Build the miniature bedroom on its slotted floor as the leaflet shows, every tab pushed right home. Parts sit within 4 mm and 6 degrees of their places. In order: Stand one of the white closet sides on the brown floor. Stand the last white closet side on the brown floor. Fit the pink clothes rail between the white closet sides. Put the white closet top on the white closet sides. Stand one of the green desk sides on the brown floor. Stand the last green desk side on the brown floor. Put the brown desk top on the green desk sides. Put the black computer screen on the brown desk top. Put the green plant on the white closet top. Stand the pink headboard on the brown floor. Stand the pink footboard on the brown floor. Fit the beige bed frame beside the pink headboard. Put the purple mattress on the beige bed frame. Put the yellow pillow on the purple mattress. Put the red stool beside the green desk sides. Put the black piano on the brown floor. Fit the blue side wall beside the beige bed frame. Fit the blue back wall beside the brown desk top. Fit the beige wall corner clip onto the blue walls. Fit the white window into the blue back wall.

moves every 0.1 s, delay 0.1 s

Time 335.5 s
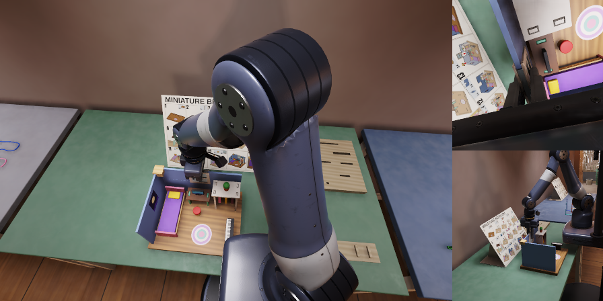C555 R476662333500600499490499401011e510537292 E505555

R501500499500500500540
R501499499500500500540
R501499499500500500540
R501498500500500500540
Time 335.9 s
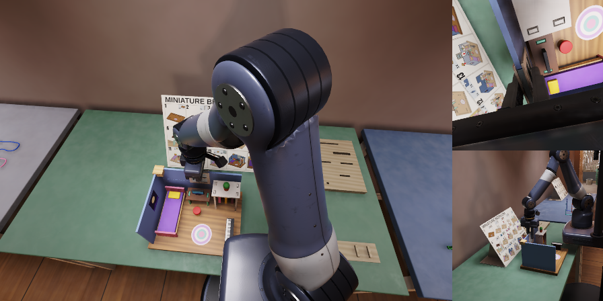C555 R476662333500600499490499401024e510537292 E505555

R501497500
R501495500
R501492499
R501487499
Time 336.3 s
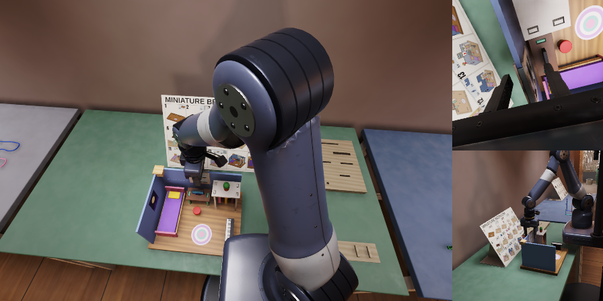C555 R476661333500600499490499401060e511536291 E505555

R501475499
R501464499
R500461497
R499463492
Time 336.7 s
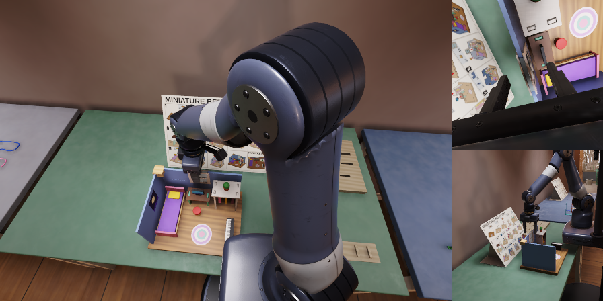C555 R476648333500600499490499401060e516531284 E505555

R497466480
R495469467
R494473455
R494477448
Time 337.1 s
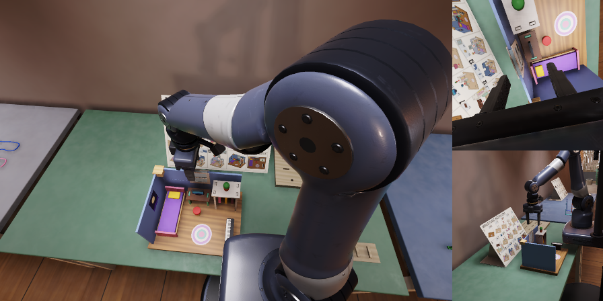C555 R473634322500600500490500401060e524526271 E505555

R494482445
R494488445
R497495451
R500500459
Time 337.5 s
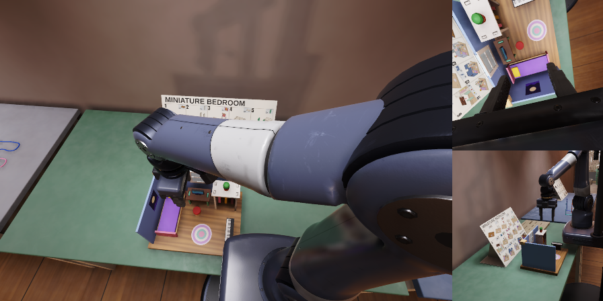C555 R470627296500600500490500401060e533524260 E505555

R503506472
R504510485
R503507493
hold
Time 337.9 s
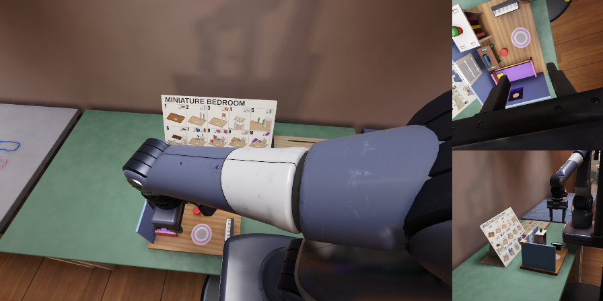C555 R471630288500600500490500401060e535524258 E505555

R501500500
hold
hold
hold
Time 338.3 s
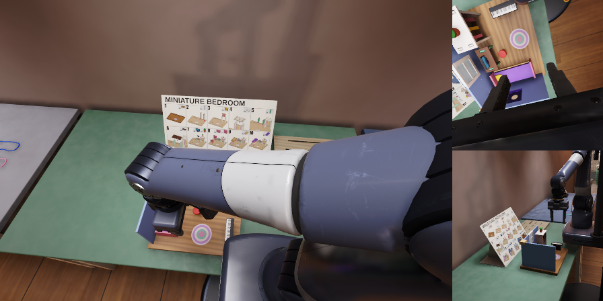C555 R471630288500600499490499401060e535524258 E505555

hold
hold
hold
hold
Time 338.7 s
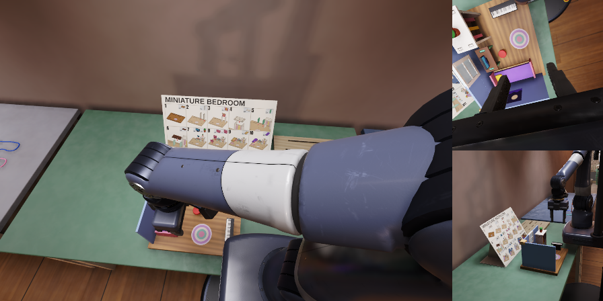C555 R471630288500600499490499401060e535524258 E505555

hold
hold
hold
hold
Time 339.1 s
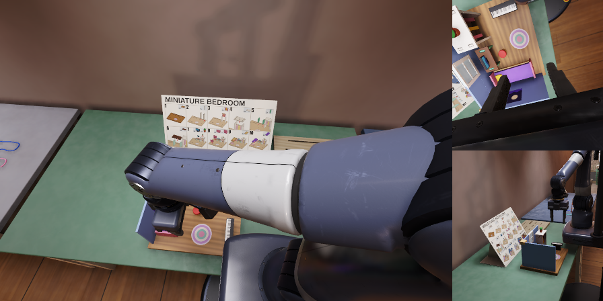C555 R471630288500600499490499401060e535524258 E505555

done
